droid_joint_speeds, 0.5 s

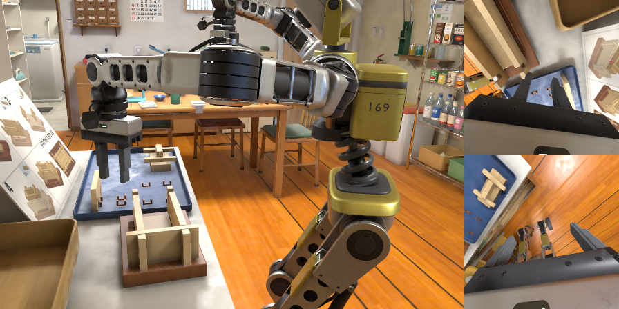R joints 128 50 -100 108 -61 101 -113, 374 -208 275, 0 0 -100, -14 -99 0, 110. L joints 112 62 -113 93 -80 86 -69, 459 355 120, 0 0 -100, 99 -14 0, 38. Torso joints 392. Camera 63 1058 423, 20 -93 -31, -98 -22 2

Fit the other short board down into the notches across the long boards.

[0.00, 0.00, 0.00, 0.00, 0.00, 0.00, 0.00, 0.00, -0.15, -0.50, 0.05, -0.47, 0.10, -0.07, 0.74, 0.65, 0.000]
